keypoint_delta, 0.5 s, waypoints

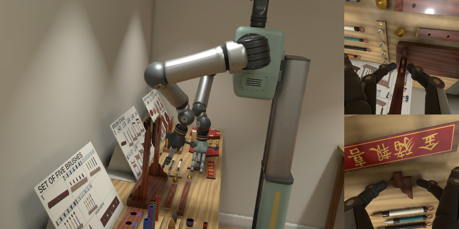R 206 727 1747, 0 100 -4, -20 -4 -98, 58, tips 0 -39 136, 23 100 131, 0 37 137, -23 102 129. L 39 623 1550, -25 96 16, -17 12 -98, 21, tips 0 20 145, 23 -103 129, 0 -18 146, -23 -98 133. Base. Camera 743, 2 25 97, 100 -9 0

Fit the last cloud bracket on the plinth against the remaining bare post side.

R500506500499499496502499505t500500500i500503497m500500500r500500500 L500500500499501495500500504t500500500i500501500m500499500r500495495 B500500500
